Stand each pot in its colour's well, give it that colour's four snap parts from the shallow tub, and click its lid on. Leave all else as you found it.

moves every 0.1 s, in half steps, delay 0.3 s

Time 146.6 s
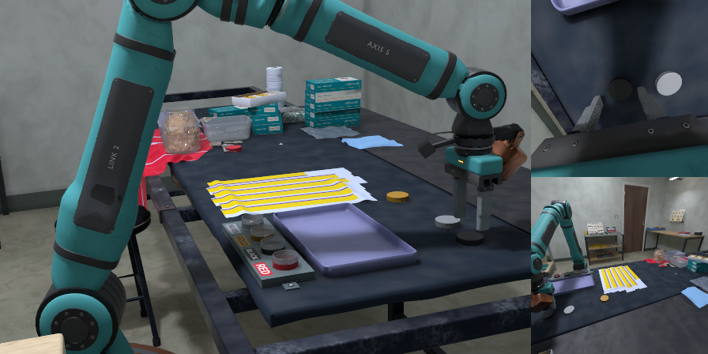C516 R588609539500600500471500596063

R497496503
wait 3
R499508501
R499520501
R497534500
R497538500
R497536500
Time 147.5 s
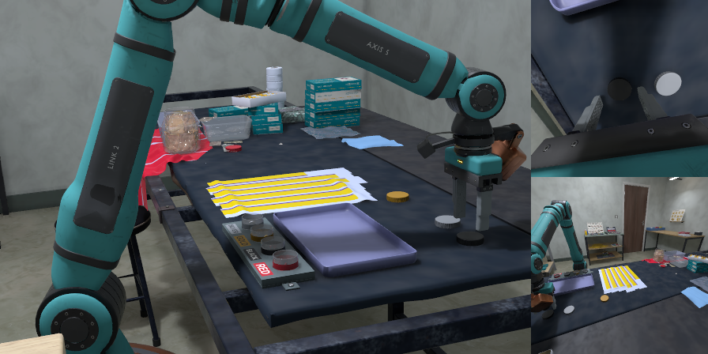C516 R588610540500600500471500596063

R499526501
R499514501
hold
hold
hold
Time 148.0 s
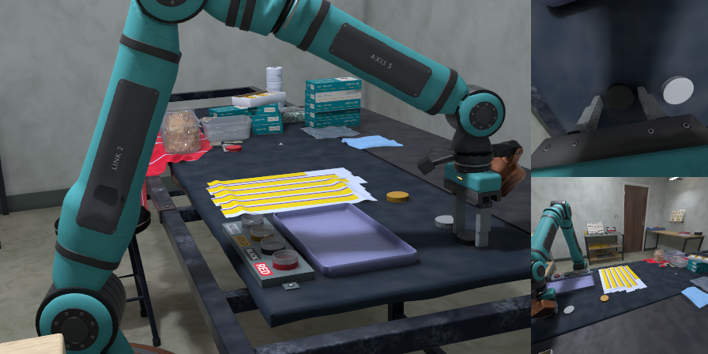C516 R588617539500600500471500596063

R497498500500500500460
R497498500500500500460
R497498500500500500460
R499498501500500500490
R499498501500500500490
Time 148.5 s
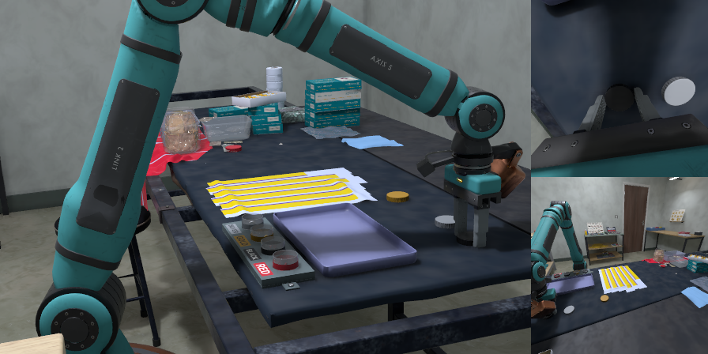C516 R588618539500600500471500596047

R499498501500500500490
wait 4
R497472500
R493446501
R473414498500500497500
R448398495
R414410491500500494500
R387432487502500493500
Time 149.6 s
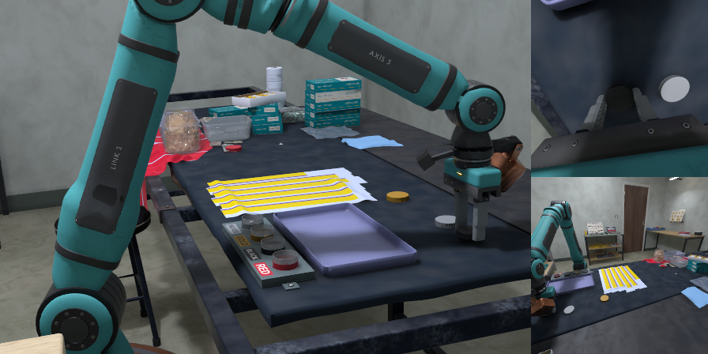C516 R587611539500600500471500596047

R367460486503500492500
R359480483503500492500
R355492484503500492500
R356496483503500492500
R353498483503500492500
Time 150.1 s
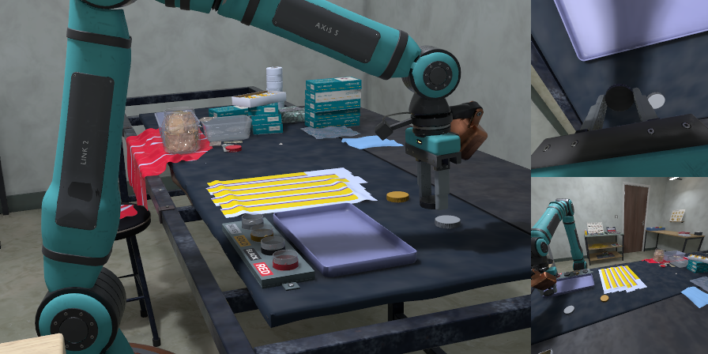C516 R564598536506600502471500596047

R353498483503500492500
R353498483503500492500
R356498483502500493500
R356498483502500493500
R356502483502500493500
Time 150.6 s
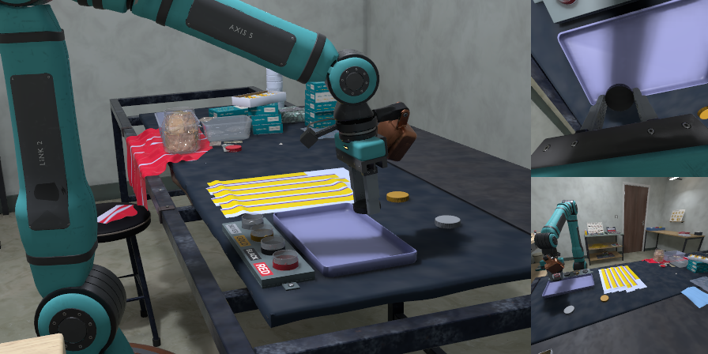C516 R534598533512599504471500596047

R359512483502500493500
R367524483502500493500
R400540488
R437546492
R470538495
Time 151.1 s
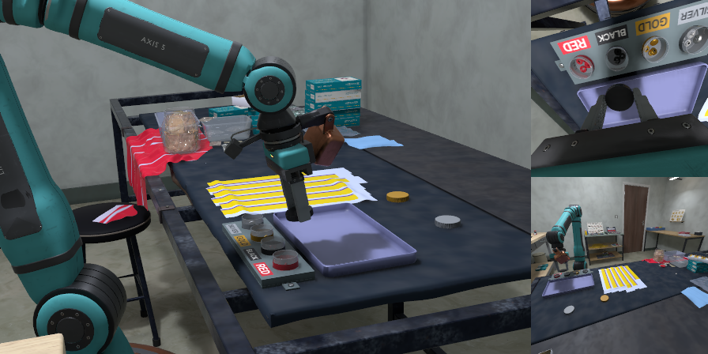C516 R505600529518598506471500596047

hold
hold
hold
hold
hold
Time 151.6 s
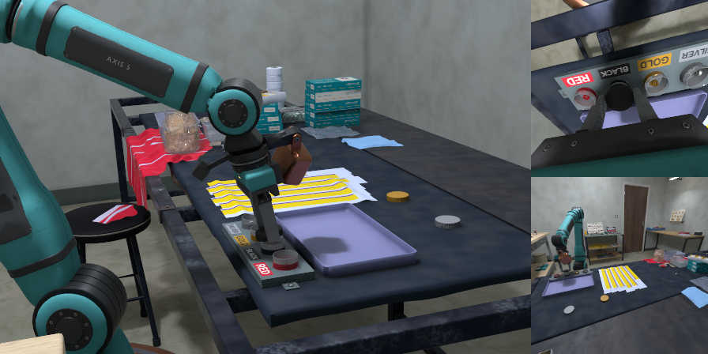C516 R497606528519598506471500596047

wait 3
R501502499
R501506499
R500510500
R503510500
R507506502
R510504502
R508502503499500504500
R504504501497500511500
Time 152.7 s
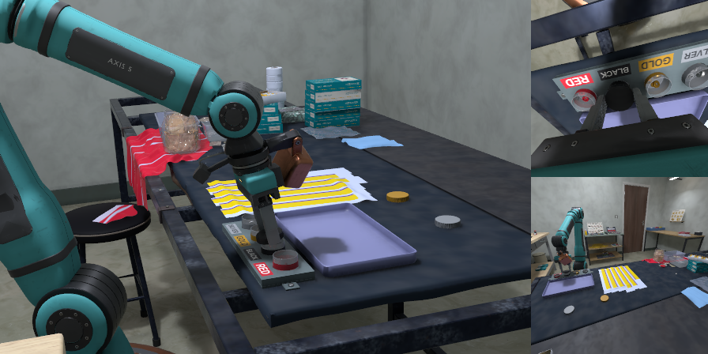C516 R498608528519598506471500596047

R500504500495500518500
R499506499492500524500
R497506500492500527500
R497508500494500523500
R496508499
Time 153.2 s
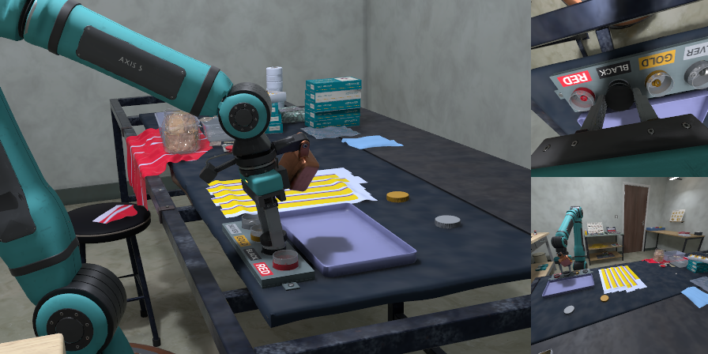C516 R499609528512599504471500596047

R494510497498500507500
R496512499
R497516500
R497520500
R497524500
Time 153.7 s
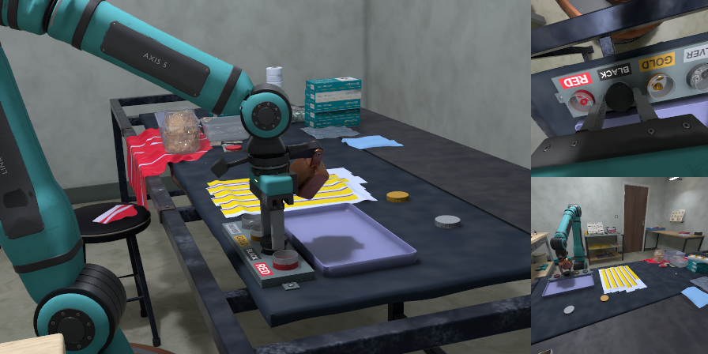C516 R499611528500600500471500596047

R497528500
R499498499500500500500
hold
hold
hold
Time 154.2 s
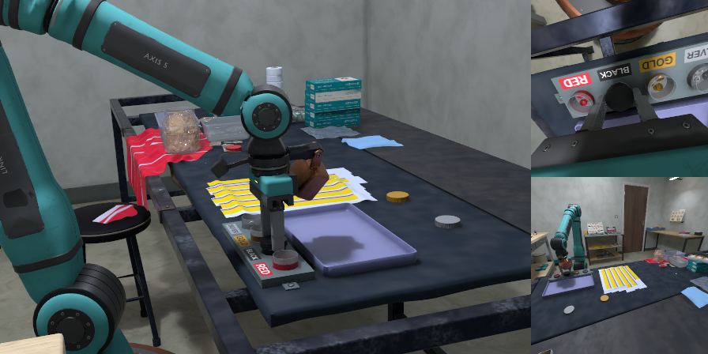C516 R499611528500600500471500596047

hold
hold
R497500500500500500517
hold
hold
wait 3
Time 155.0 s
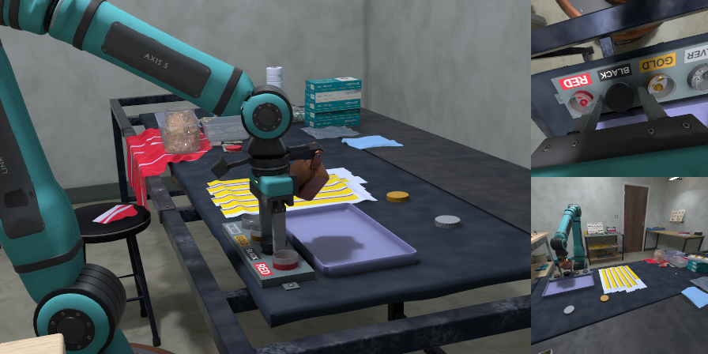C516 R499611528500600500471500596064

R501476501
R510454504
R539438515
R572438528
R602454540
R618472548
R626486551
R628494552
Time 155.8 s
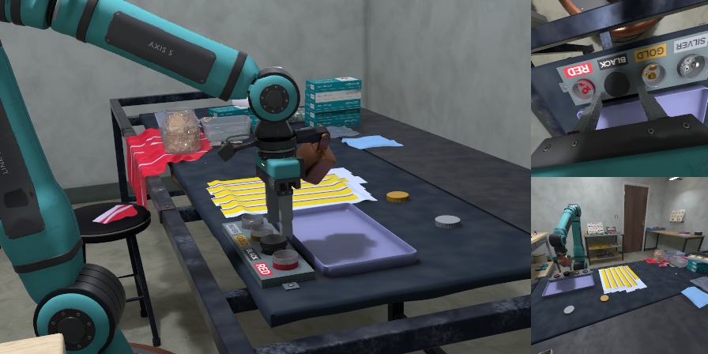C516 R506602531500600500471500596064

R628496552
R628498552
R628498552
R628500552
R628498552
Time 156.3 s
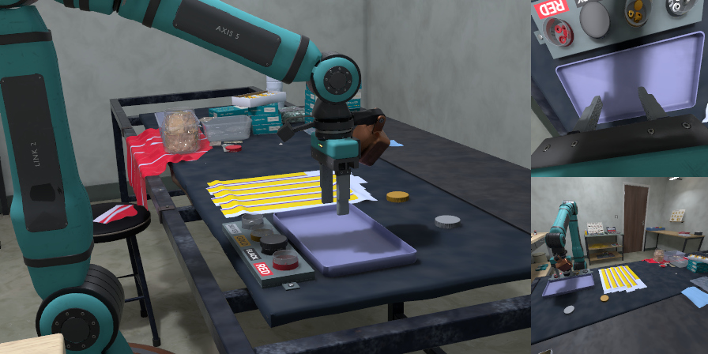C516 R532599542499600500471500596064

R628498552
R628500552
R626506551
R622520549
R611532546
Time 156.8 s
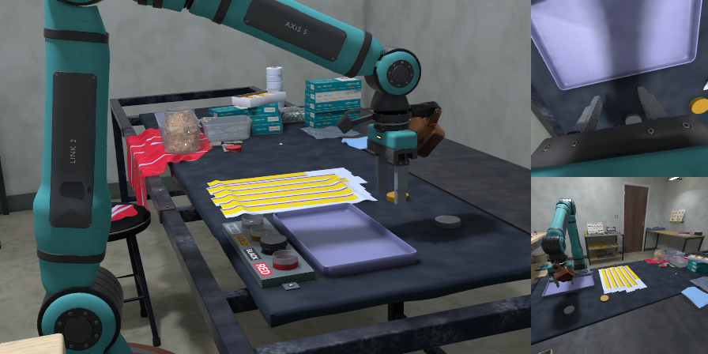C516 R559599553499600500471500596064

R581546533
R546550519
R518536507
R504518501
hold
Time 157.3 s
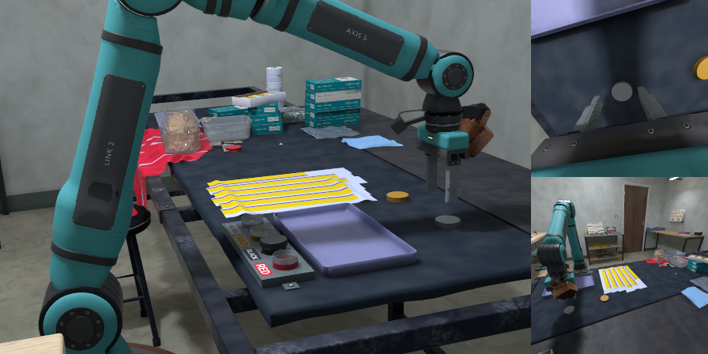C516 R582606562499600500471500596064

hold
R497498500
hold
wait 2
R496496501
hold
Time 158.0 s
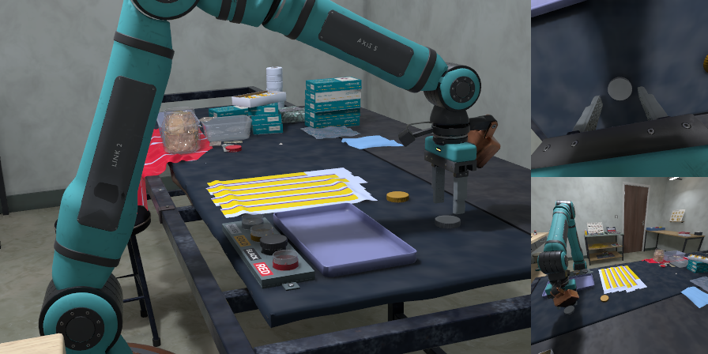C516 R583609563500600500471500596064

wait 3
R499508501
R499520501
R499534501
R499538499
R499536499
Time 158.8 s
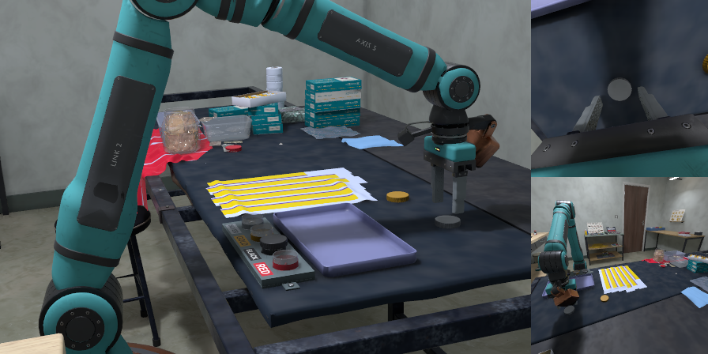C516 R583610563500600500471500596064

R499526499
R499516501
hold
hold
hold
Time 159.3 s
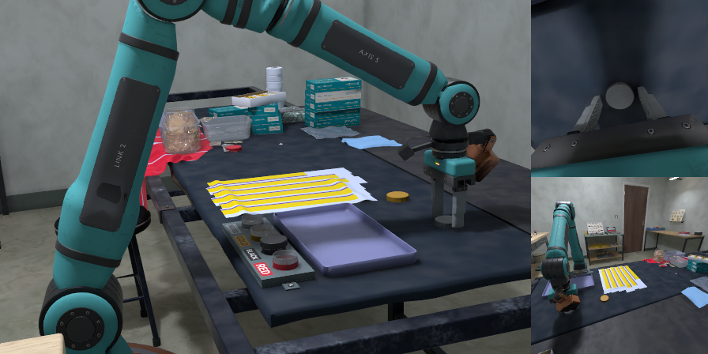C516 R583617563500600500471500596064

R497498500500500500460
R499498499500500500460
R499496499500500500460
R499496499500500500490
R499496501500500500490
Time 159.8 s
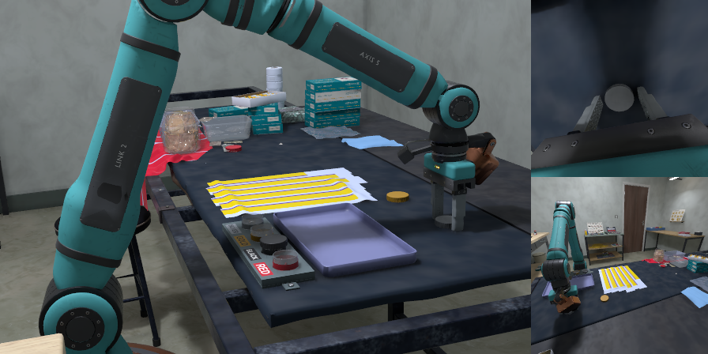C516 R583618563500600500471500596047

R499498501500500500490
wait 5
R497474500
R494450500
R477418500500500497500
R456402501501500496500
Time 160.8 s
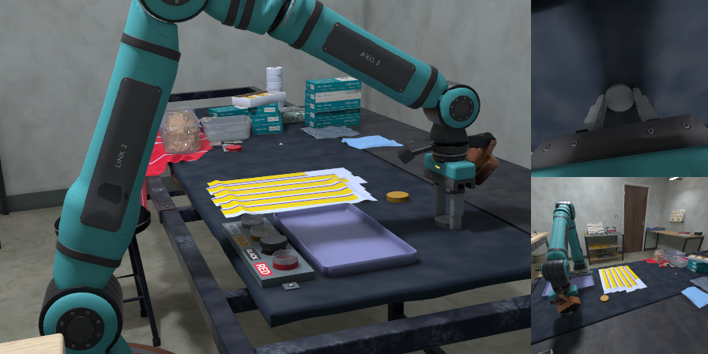C516 R583618563500600500471500596047

R425408500500500494500
R397428499502500493500
R376458500502500493500
R366476499502500493500
R363490499503500494500
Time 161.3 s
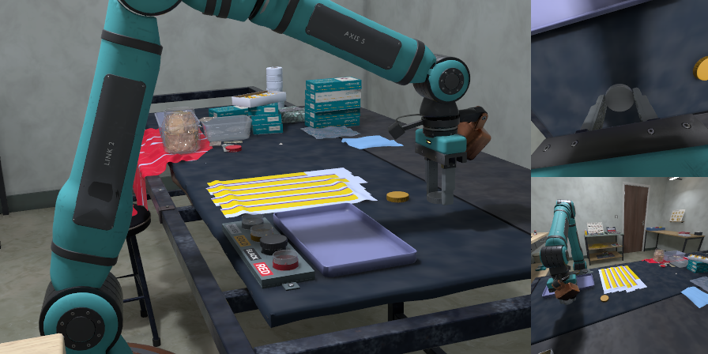C516 R575602563502600500471500596047

R363496499503500494500
R363498499503500492500
R361498500503500492500
R360498499503500492500
R361498497503500492500
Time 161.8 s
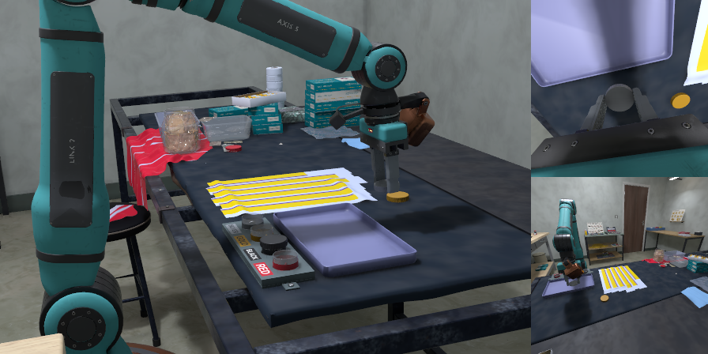C516 R548598562507600502471500596047

R361498497502500493500
R361498497502500493500
R363500499503500494500
R363504499503500494500
R366514499503500494500
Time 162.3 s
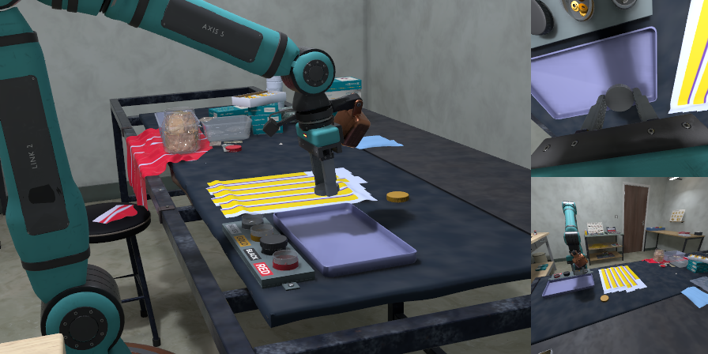C516 R519598562514599504471501596047

R376526498503500494500
R408540497
R443546499
R475536500
hold
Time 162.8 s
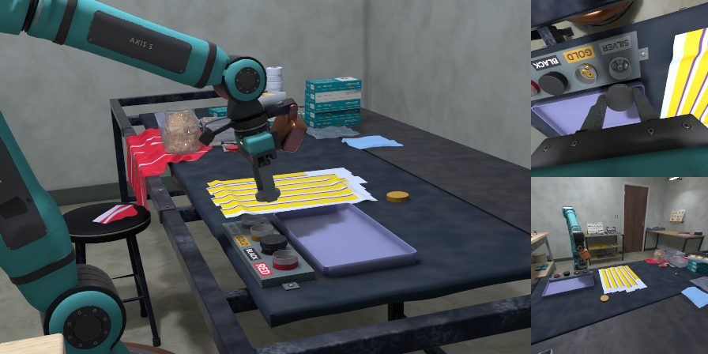C516 R492601561519598505471500596047

hold
hold
hold
hold
hold
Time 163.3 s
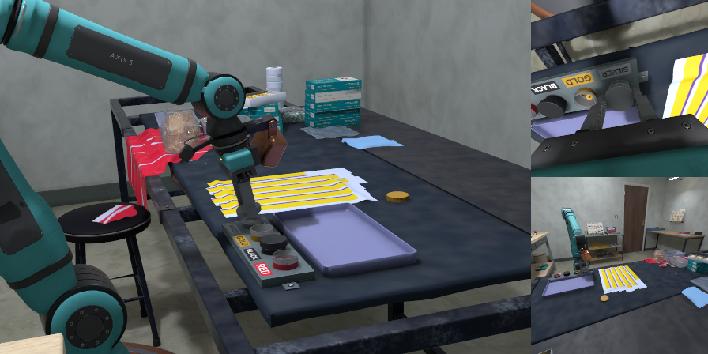C516 R487607561519598506471500596047

R500500500
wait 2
R500502500
R500506500
R500510500
R503508500
R507506502
R510504502499500501500
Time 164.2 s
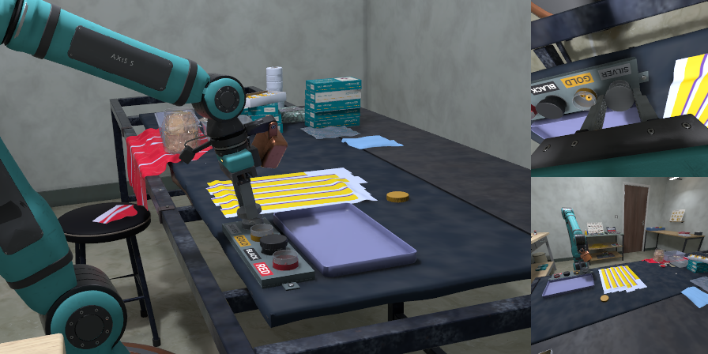C516 R487608561519598506471500596047

R508504503499500504500
R504504501497500511500
R501504501495500518500
R500504500492500524500
R499506499492500527500
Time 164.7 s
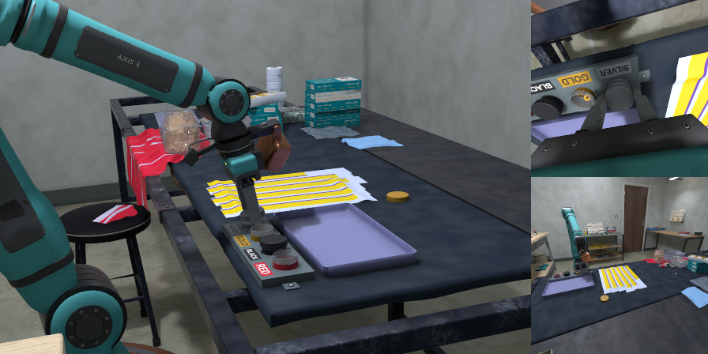C516 R489609561516599505471500596047

R496508499494500523500
R496510499
R496510499497500506500
R497512500
R497516500
